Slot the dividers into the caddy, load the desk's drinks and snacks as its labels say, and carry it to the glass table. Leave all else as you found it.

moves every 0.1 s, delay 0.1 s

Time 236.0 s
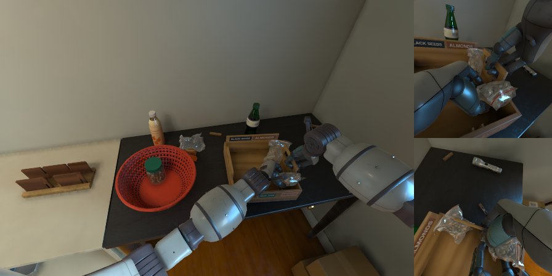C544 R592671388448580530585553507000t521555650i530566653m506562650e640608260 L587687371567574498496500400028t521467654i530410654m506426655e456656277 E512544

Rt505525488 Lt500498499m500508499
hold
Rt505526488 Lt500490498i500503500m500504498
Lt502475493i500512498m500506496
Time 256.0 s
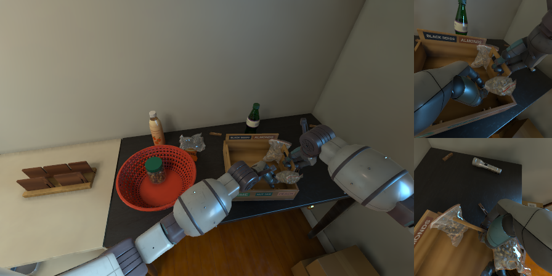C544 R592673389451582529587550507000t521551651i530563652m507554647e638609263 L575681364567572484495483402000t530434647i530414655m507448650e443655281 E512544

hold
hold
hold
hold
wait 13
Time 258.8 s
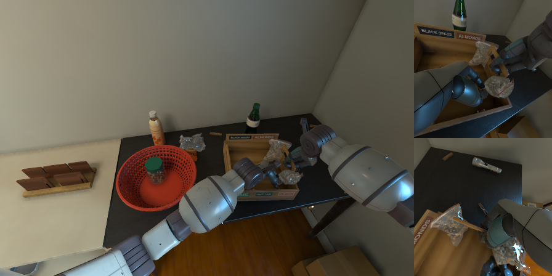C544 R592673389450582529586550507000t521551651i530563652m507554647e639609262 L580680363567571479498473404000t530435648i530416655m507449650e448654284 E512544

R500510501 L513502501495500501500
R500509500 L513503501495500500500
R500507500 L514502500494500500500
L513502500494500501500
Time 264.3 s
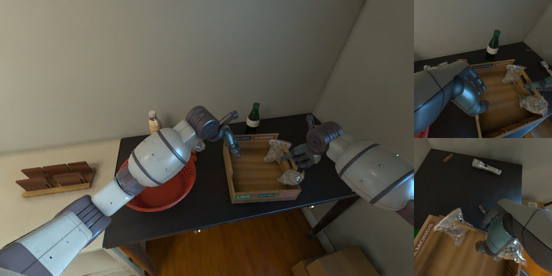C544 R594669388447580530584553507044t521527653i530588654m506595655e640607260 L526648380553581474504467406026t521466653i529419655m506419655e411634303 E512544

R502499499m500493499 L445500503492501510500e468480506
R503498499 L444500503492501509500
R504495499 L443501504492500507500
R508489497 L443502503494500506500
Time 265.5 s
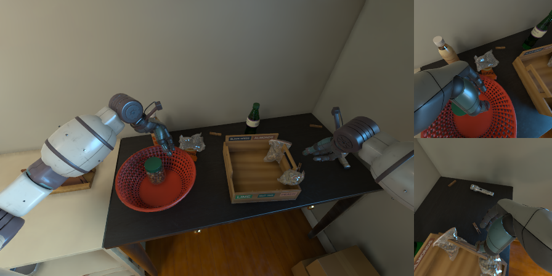C544 R613649382459581542591537519040t522528653i530588654m506589654e654595244 L457649382542582463504457410026t521466653i529419655m506419655e367615287 E512544

R532478489515497487500 L443505499504502494500
R532478490515497487500 L443505500504502494500
R532477490515497487500 L444504500504502494500
R533478490515497487500 L443506500504501494500
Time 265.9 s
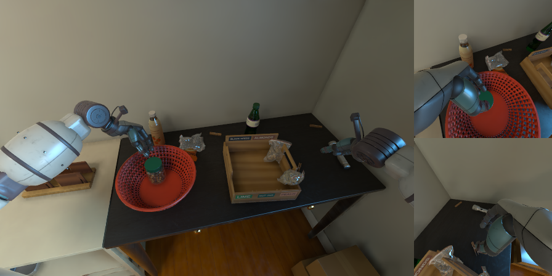C544 R627639378472577558595514528040t521528653i530588654m506589654e661589230 L434651382549580466497462407026t521466653i529419655m506419655e354608274 E512544

R528480491513497489500e511482471 L443505499504502494500
R516489494508498494500 L443505499504502494500
L444505500503502494500
R500503501 L443507500503502494500
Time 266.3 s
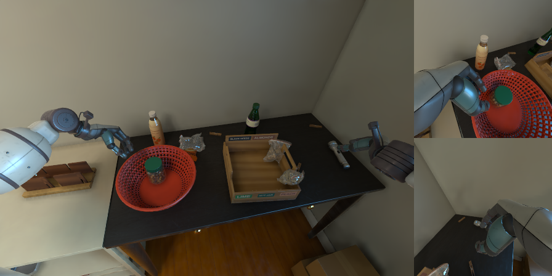C544 R635633376477572566595500532040t521528653i530588654m506589654e663584223 L410652383555578469492468406026t521466653i529419655m506419655e347603265 E512544

R500501502500501500500 L443505501504502495500
L444504499504501496500
L444503498505500497500
L444503498506499499500
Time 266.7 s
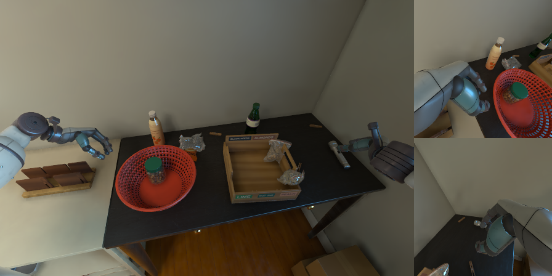C544 R635633376478572566595500531040t521528653i530588654m506589654e663585223 L387654383560576473488475404026t521466653i529419655m506419655e346603258 E512544

L444502499506497501500
L445502499506496504500
L445501499507495505500
L446500498508494507500
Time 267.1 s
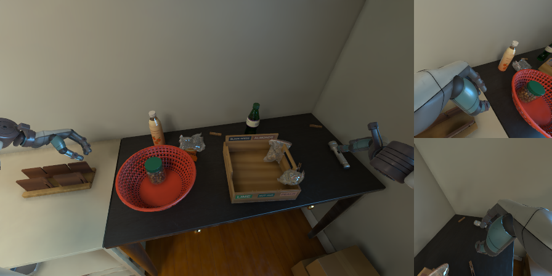C544 R635634376478572566595500531040t521528653i530588654m506589654e663585223 L364654383558580484494484401026t521466653i529419655m506419655e344603254 E512544

L446500497509492509500
L446499497509491510500e495497481
L445500498509490510500e496498482
L446500498510491511500e498501483
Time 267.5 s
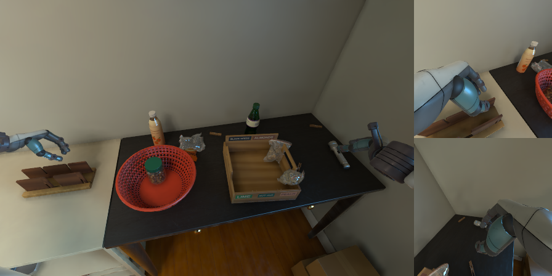C544 R635633376478572566595500531040t521528653i530588654m506589654e663585223 L341654383549587501507497400026t521466653i529419655m506419655e343602247 E512544

L451505498509491510500e501505486
L462514499507493508500
L476522500504495505500
L489517500502498503500
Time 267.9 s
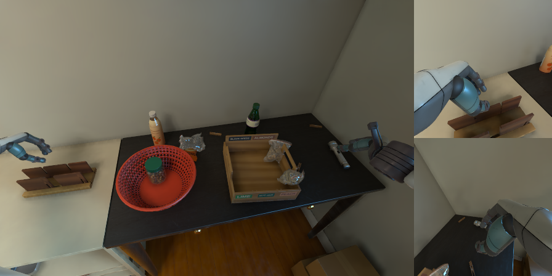C544 R635634376478572566595500531040t521528653i530588654m506589654e663585223 L324660383539591514516509402026t521466653i529419655m506419655e344606244 E512544

hold
hold
hold
hold
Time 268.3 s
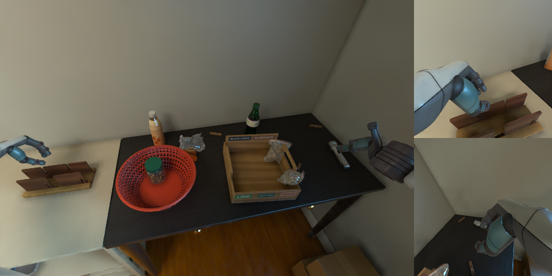C544 R635634376478572566595500531040t521528653i530588654m506589654e663585223 L323661383538591515516510402026t521466653i529419655m506419655e345606243 E512544

hold
R500500499 L500499500
R500499499
hold
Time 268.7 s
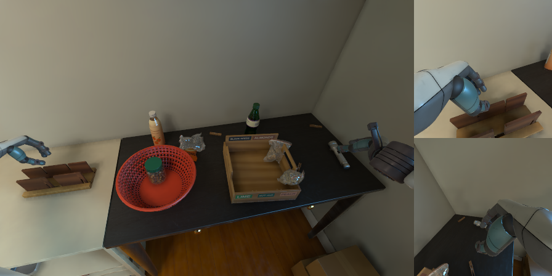C544 R635634376478572566595500531040t521528653i530588654m506589654e663585223 L324661383538591515517509402026t521466653i529419655m506419655e345606243 E512544

hold
hold
L499512500
L498523500500499499500
L498529500499499499500
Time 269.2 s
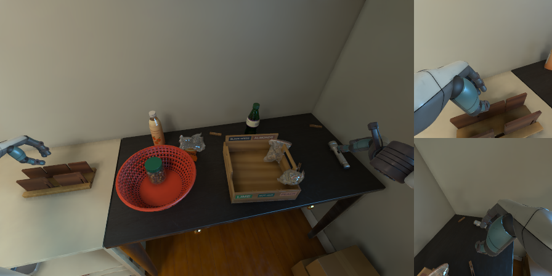C544 R635633376478572566595500531040t521528653i530588654m506589654e663585223 L323664383538591515517509402026t521466653i529419655m506419655e346608244 E512544

L499524501
R500500500 L500522500
L500520499500500500500
L500518499
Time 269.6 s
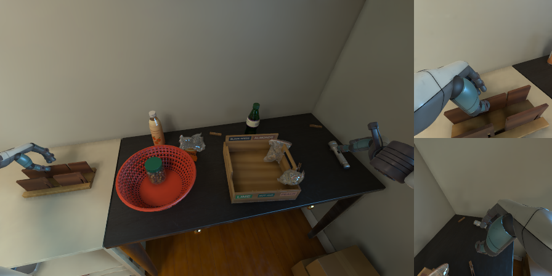C544 R635634376478572566595500531040t521528653i530588654m506589654e663585223 L323674383538591515517508402026t521466653i529419655m506419655e349612246 E512544

L500518500
L500513500
hold
hold
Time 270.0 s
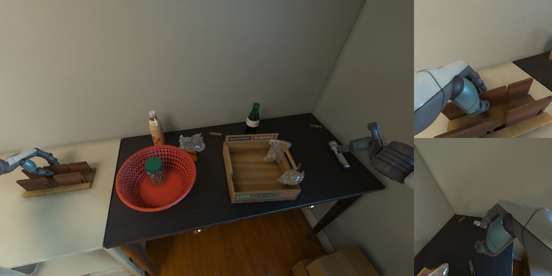C544 R635634376478572566595500531040t521528653i530588654m506589654e663585223 L323680383539591515517508402026t521466653i529419655m506419655e351615248 E512544

hold
hold
hold
Lt500497500i500504500m500504500
Lt500495500i500505500m500505500
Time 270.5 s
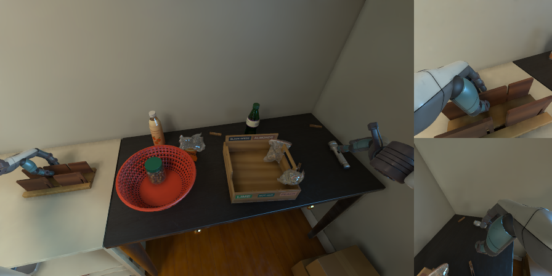C544 R635634376478572566595500531040t521528653i530588654m506589654e663585223 L323679383538591515517509402026t521466653i529419655m506419655e351615248 E512544

Li500505500m500505500
Lt500496500i500506500m500506500
Lt500496500i500506500m500506500
Lt500496500i500506500m500506500
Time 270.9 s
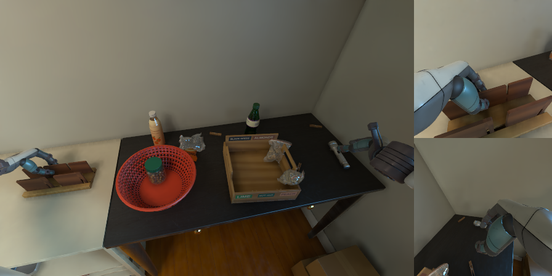C544 R635634376478572566595500531040t521528653i530588654m506589654e663585223 L323679383538591515517509402014t521460653i529426655m506426655e351615248 E512544

Lt500496500i500506500m500506500
Lt500496500i500506500m500506500
Lt500496500i500505499
Lt500496499m500501499
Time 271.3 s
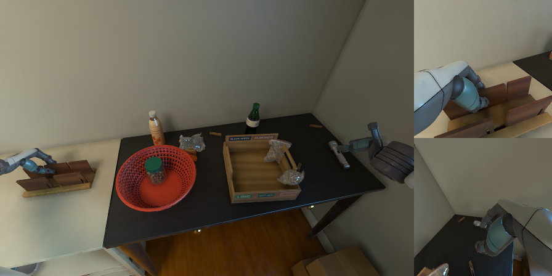C544 R635634376478572566595500531040t521528653i530588654m506589654e663585223 L323679383538591515517509402003t522457653i529432655m506433655e351614248 E512544

Lt501487495i500508496m500503497
Lt502479492i500513494m500506496
Lt502478492i500515494
Lm501507497
Li499515494
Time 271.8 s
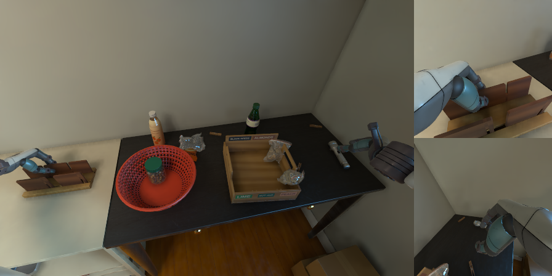C544 R635634376478572566595500531040t521528653i530588654m506589654e663585223 L323680383538591515517508402000t522454653i530433654m505434654e351615248 E512544

hold
Lt502478492
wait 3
L500497500
L500493500
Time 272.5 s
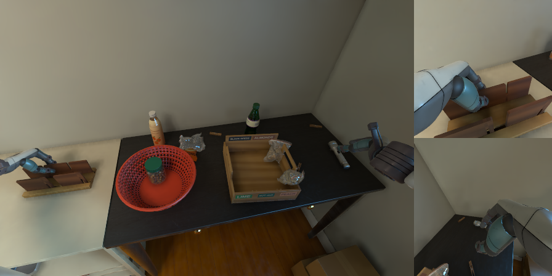C544 R635634376478572566595500531040t521528653i530588654m506589654e663585223 L323679383538591515517508402000t522455653i530433655m506434654e350614248 E512544

L500487500
L500483500
L500475500e490487494
L501465500e487482492
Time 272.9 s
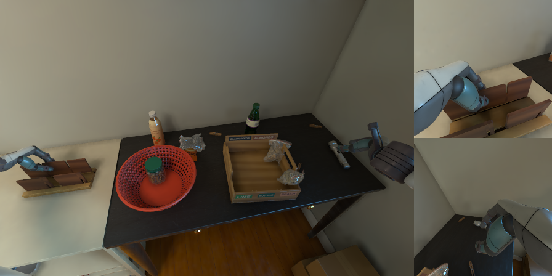C544 R635634376478572566595500531040t521528653i530588654m506589654e664585223 L323674383538591515517509402000t522455653i530434654m506434654e348611246 E512544

L500457500e486480492
L500454500e487480493
L500465499e491486495
L500481500e495492498
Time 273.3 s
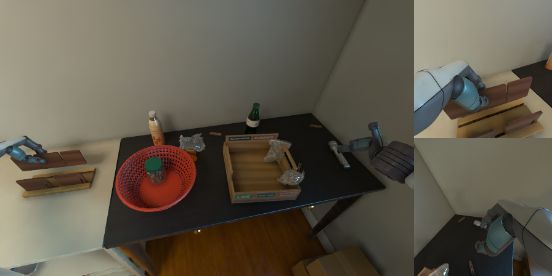C544 R635633375478572566595500531040t521528653i530588654m506589654e663584223 L323656383538591515517509402000t522455653i530434654m506434654e343603242 E512544

hold
hold
L500500500500500499500
Rt500502500i500497500m500497500 L512498499501501499500
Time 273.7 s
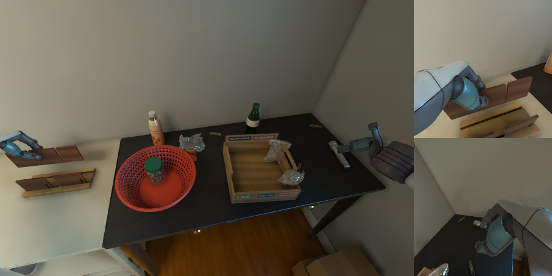C544 R635633375478572566595500531040t521528653i530588654m506589654e664584222 L323654382538591515517509402000t522455653i530434654m506434654e342603242 E512544

Rt500504500i500496500m500496500 L534494499502502498500
Ri500496500m500496500 L551491499503503498500
Ri500499500m499500500 L557489499503503498500
Rt501513497i500492498m500496499 L557490498503503498500e503506485
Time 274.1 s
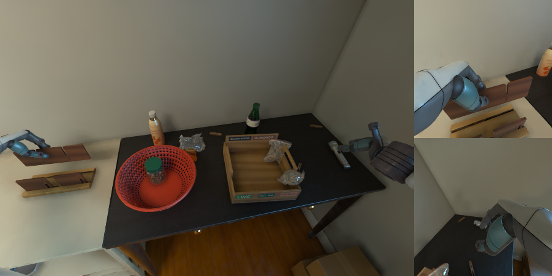C544 R635633375478572566595500531033t522531653i530584654m506585654e664584222 L337652382541590516515511402000t522455653i530434654m506434654e344606236 E512544

Rt500501500i500499500m500499500 L556489499503503497500e502504488
Rt500506499i500496500m500497500 L556490499503503497500
Rt499495501i500503501m500501501 L556492498502503497500
L557492499502503498500
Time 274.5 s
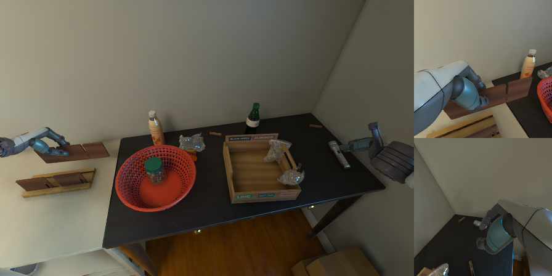C544 R635633375478572566595500531024t522537652i530580654m506582654e664584222 L361647381544588518511515402000t522455653i530434654m506434654e345608232 E512544

L557492499
Rt500498501 L557493499501502499500
L557494499
L557496499
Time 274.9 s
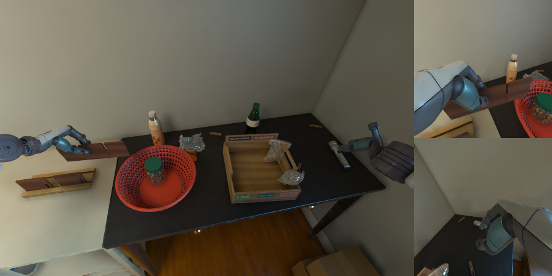C544 R635633375478572566595500531030t521533653i530583654m506583655e663584222 L384644381545587518509516402000t522455653i530434654m506434654e346610232 E512544

L558497499499500500500
L558496499499500501500
L558497499499500501500
L558498498498500501500
